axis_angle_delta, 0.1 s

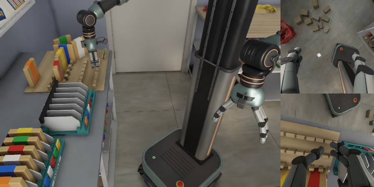R 316 -429 128, 2 8 -100, 35 93 9, 14, tips 0 -16 146, 12 15 147, -12 15 147. L 203 308 222, 16 16 -98, 21 -97 -12, 126, tips 0 75 145, 12 -74 147, -12 -74 147. Base. Camera 724 472 741, -47 -60 -65, -78 62 0

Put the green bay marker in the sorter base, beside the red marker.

right position: -3.6 -4.5 -0.8; rotation: 0.00 0.00 -1.00 20.0; gripper: 1.4; thumb: 0.0 0.0 0.0; index: 0.0 0.0 0.0; middle: 0.0 0.0 0.0
left position: 0.0 0.0 0.0
base: 0.0 0.0 0.0
